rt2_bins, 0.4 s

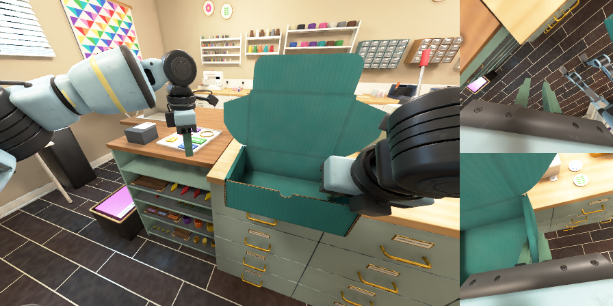R 511 -108 1012, 58 0 -82, 0 -100 0, 9. L 565 265 1023, -1 2 -100, -80 -60 0, 24. Base. Head 18 30. Camera 228 28 1239, 82 27 -50, 31 -95 0

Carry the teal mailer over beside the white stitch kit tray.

0 128 128 128 128 128 128 255 128 128 128 128 128 128 199 141 178 128 128 128
